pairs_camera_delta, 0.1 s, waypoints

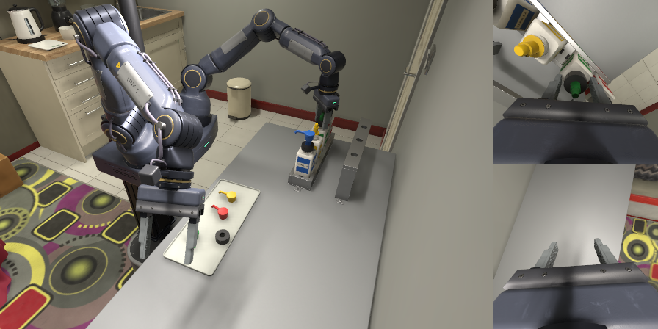R -144 161 534, -9 100 0, -99 -9 10, 72. L 284 -162 1126, -1 79 62, -24 -60 76, 54. Base. Camera 722, 0 -79 -62

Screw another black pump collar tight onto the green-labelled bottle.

R: position x=+0 y=+0 z=+0 rotation rx=+0.4 ry=-0.3 rz=-0.1 | L: position x=+0 y=+0 z=+0 rotation rx=+0.2 ry=-39.5 rz=-30.9 | base forward=+0 left=+0 turn_left=+0.0
